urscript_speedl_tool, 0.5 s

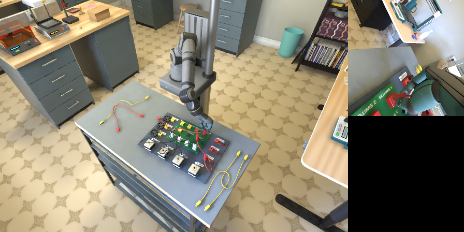R 119 849 681, -8 98 -17, 92 0 -39, 1, tips 13 30 104, 13 51 106, 6 37 52. Base. Camera 1758, -4 73 68, 100 5 0

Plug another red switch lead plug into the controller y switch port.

speedl(in_tool([0.000, 0.000, 0.003, 0.00, 0.00, 0.00]), a=5)
rq_move(255)
set_thumb([0.000, 0.000, 0.000])
set_index([0.000, 0.000, 0.000])
set_middle([0.000, 0.000, 0.000])
set_base([0.000, 0.000, 0.000])
